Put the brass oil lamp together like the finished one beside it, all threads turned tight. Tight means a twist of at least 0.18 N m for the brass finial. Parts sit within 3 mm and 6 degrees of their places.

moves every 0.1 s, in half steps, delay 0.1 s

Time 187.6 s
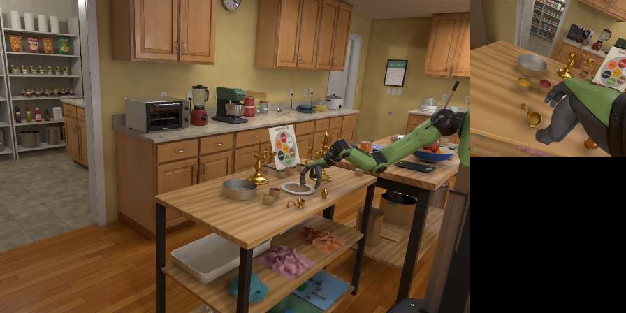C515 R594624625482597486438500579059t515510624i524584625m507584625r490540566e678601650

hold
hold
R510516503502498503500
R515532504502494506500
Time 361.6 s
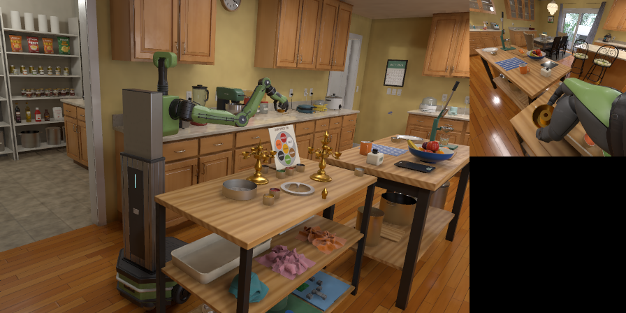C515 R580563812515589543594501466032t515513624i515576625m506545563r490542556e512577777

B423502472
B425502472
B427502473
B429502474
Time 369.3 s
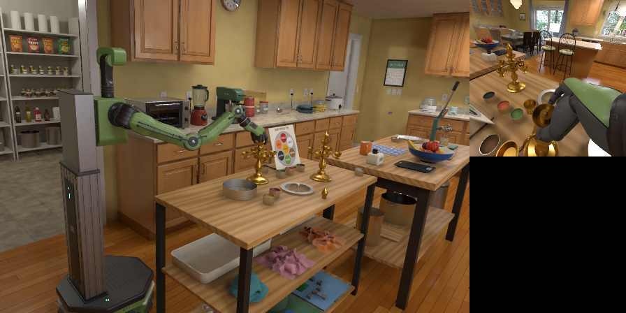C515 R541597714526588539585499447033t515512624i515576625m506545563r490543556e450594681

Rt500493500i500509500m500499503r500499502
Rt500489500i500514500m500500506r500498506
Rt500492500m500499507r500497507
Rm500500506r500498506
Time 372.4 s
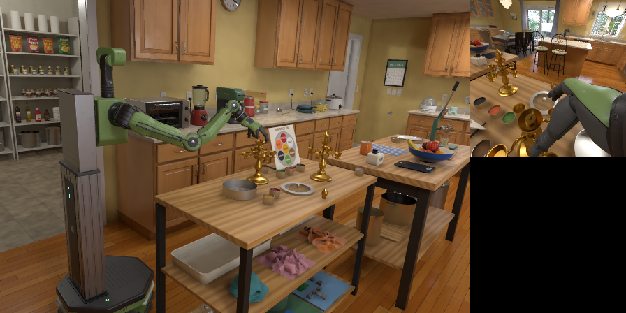C515 R537590707529588537580499441096t515488623i523604625m506604626r490540566e450594677

Rt500502501i501499501m500499500
R492498479494502502500t500511501i500490501m500490500
R479496448485504506500t500512501i500488501m500488500
R474492419478504511500t500513500i500488500m500488500
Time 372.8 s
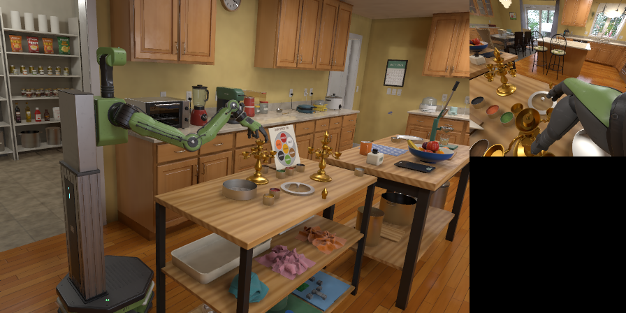C515 R536590704528589535580498440089t515495624i524598626m506600625r490540566e450594676

R476488405474502515500t500511500i500489500m500488500
R487486402473500518500t500513500i500489500m500488500
R498486401474496519500t500507500i500489500m500488500
R500494400476498521500t500505500i500496500m500495500
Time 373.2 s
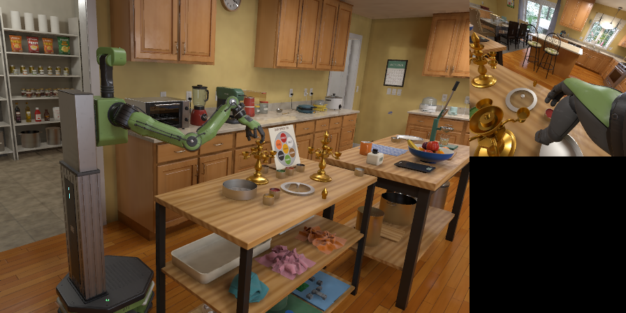C515 R532588684519597518580495440059t515510624i524583626m506584625r490540566e452592667

R488502401478500521500t500504500i500496500m500495500
R474508412481504522500
R463508428484508519500t500499500i500499500m500499500
R469506456490506513500t500504500i500497500m500497500r500500499
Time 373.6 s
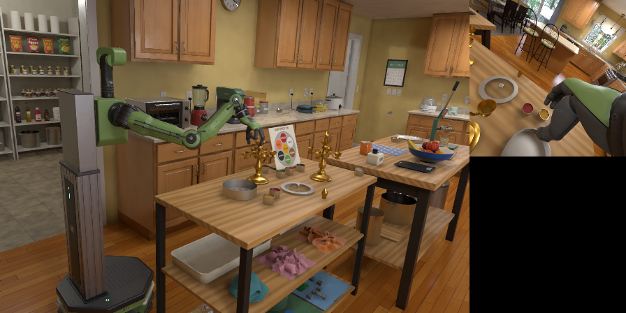C515 R529588665504600504580499440049t515514624i524578626m506578625r490540566e453587659

R483502480495504506500t500502500i500499500m500499500r500501500
Rt500504500i500497500m500498500
Rt499500500i500501500m500501500
Rt500499500i500501500
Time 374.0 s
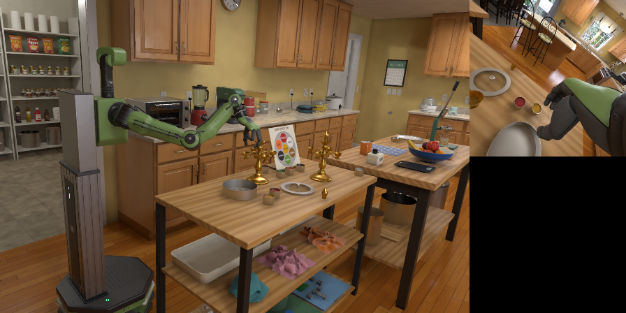C515 R525589661500600500578500438044t515517624i524576626m506576625r490541566e452587655

R498500501t500499500 B498500503
Rr500499500 B494500512
B487500525
B480499538
R497498502 B473499549
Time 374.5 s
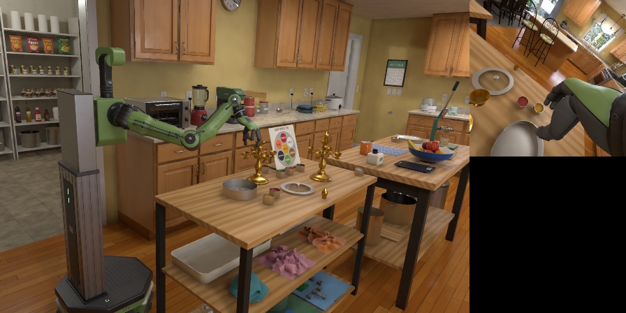C515 R525589665500600500580500440047t515516624i524577626m506578625r490540566e451587657

R497498502 B468498559
B463498567
R498500501500498500500 B459497574
B457497577
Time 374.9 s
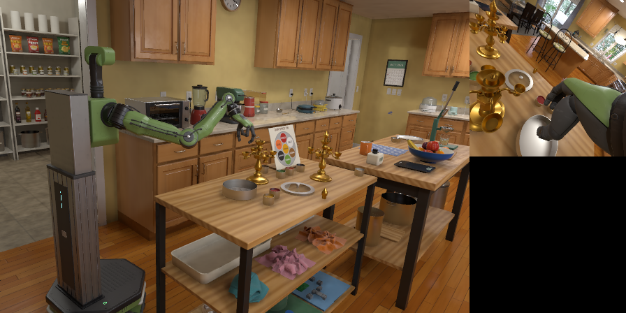C515 R517589688500600500589500454047t515516624i524577626m506578625r490540566e446587669

R498498501 B456497581
B456497581
B456497580
B458497577
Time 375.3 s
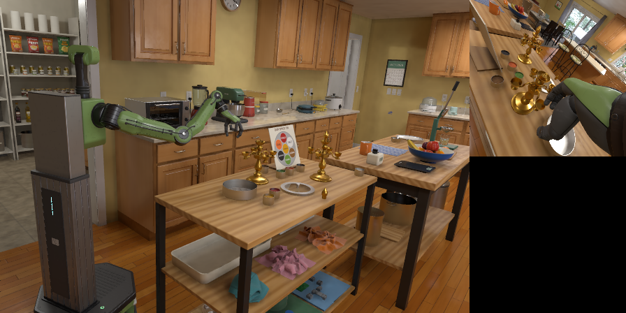C515 R500589717500600500597500476047t515516624i524577626m506578625r490540566e436587682

B461497571
B465498564
B470498553
R503502500 B476498543
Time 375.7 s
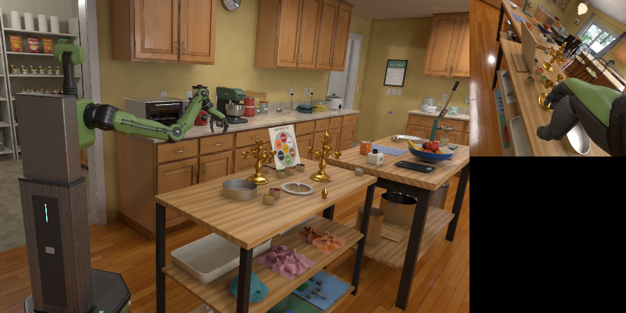C515 R479589740500600500600500497047t515516624i524577626m506578625r490540566e424587692

R503500500 B483499532
R503500500500502500500 B489499519
hold
R502500499
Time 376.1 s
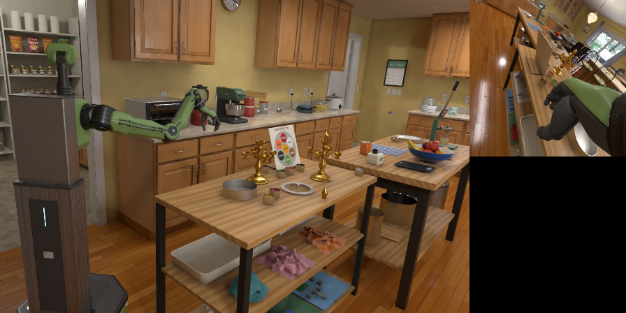C515 R468589748500600500600500507047t515516624i524577626m506578625r490540566e417587695

R502500499
hold
hold
hold
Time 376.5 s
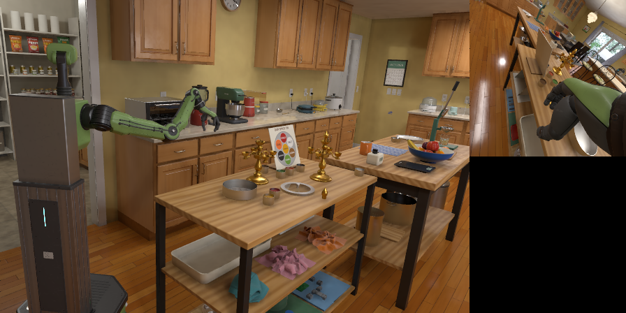C515 R468589748500600500600500506047t515516624i524577626m506578625r490540566e417587695

hold
hold
B500500506
B500500520
R498500501 B500500536
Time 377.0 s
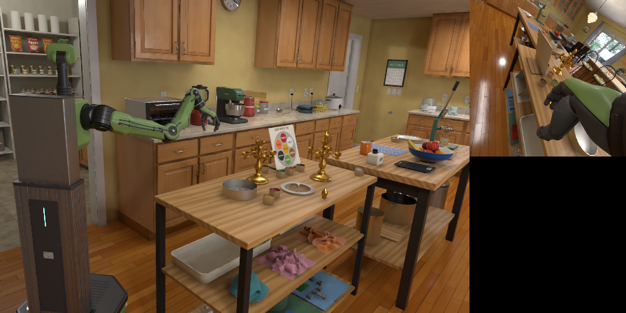C515 R468589749500600500600500507047t515516624i524577626m506578625r490540566e417587696

R495500504 B500500542
R495500504 B500500533
hold
R504498495
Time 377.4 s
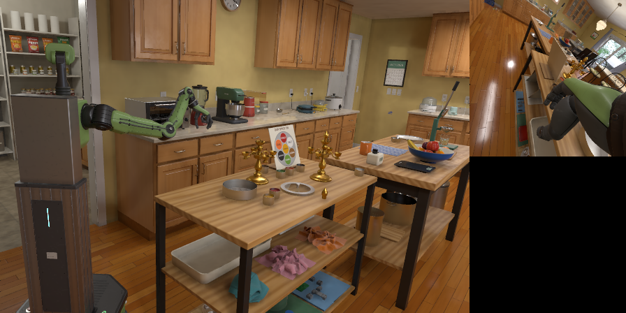C515 R455589765500600500599500517047t515516624i524577626m506578625r490540566e411587707

hold
R502500499
hold
hold
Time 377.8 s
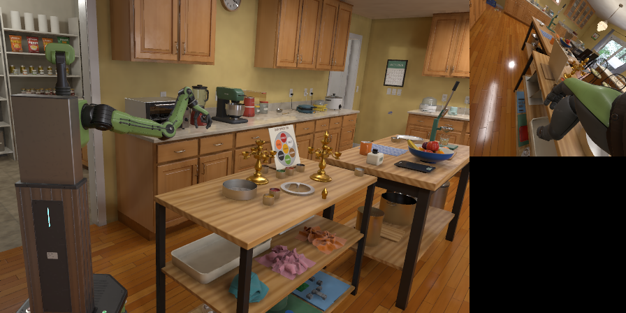C515 R455589765500600500599500517047t515516624i524577626m506578625r490540566e411587707

hold
hold
B499500501
B496500503
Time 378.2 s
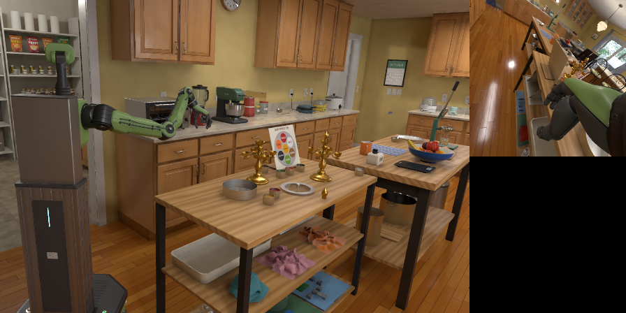C515 R455589765500600500599500517047t515516624i524577626m506578625r490540566e411587707

B493500505
B489500507
B486500509
B482500512
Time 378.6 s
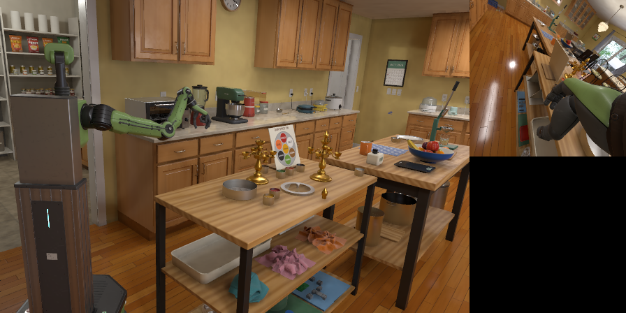C515 R453589765500600500598500518047t515516624i524577626m506578625r490540566e410587706

B479500515
B475500517
B471500519
B468500522
